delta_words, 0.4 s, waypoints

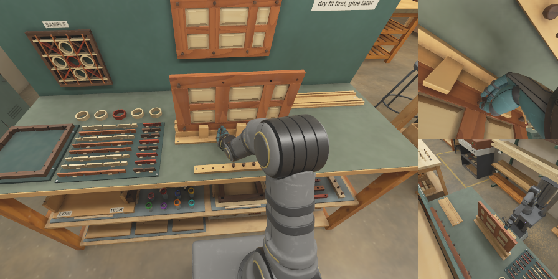R 53 570 568, -5 -2 100, -34 94 0, 5, tips 12 30 104, 19 49 105, 5 47 105. Base. Head -5 48. Camera 1493, 0 74 67, 100 0 0

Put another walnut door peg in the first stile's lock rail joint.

R left 1 away 4 close 5t501509497i499495498m500496498 B500500500 E499500
